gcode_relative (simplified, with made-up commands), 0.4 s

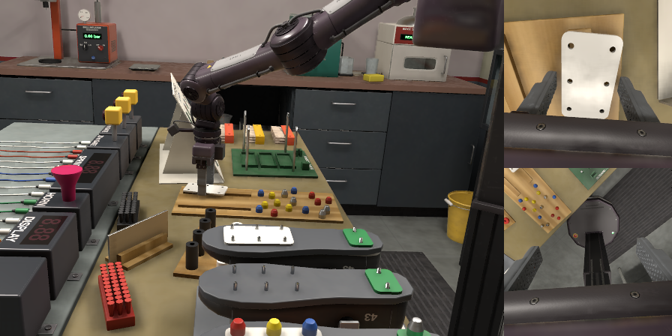R 376 23 589, 0 0 -100, 0 -100 0, 110. L 546 340 27, 0 0 -100, 45 -89 0, 71. Base. Camera -238 1269 487, 54 -78 -32, -81 -58 5

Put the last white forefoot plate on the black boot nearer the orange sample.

T2 G91 G1 X0.7 Y-0.1 Z-0.3 A0.0 B0.0 C0.0 S55.8
